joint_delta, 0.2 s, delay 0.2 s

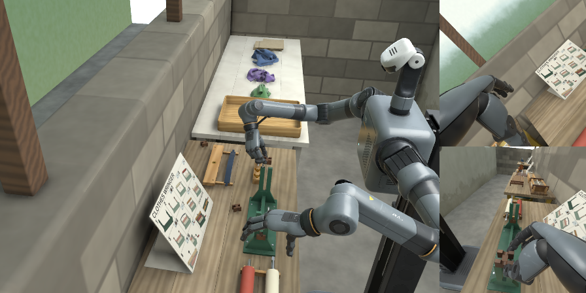R joints 29 47 -21 95 95 -100 -31, 475 -213 249, -50 -1 -87, 19 97 -12, 11, tips 17 27 123, 25 63 125, 6 45 63, -14 43 56. L joints -40 68 59 123 97 -61 -10, 432 499 473, 28 -6 -96, -93 24 -29, 96, tips 17 13 122, 29 -106 123, 6 -107 125, -18 -107 121. Torso joints 791. Base. Camera 455 1258 1225, 12 -84 -53, -99 -16 2

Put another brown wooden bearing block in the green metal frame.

R493490487483484514480489t504518495i499483494m500500500r500500500 Lt500500500i500500500m500500500
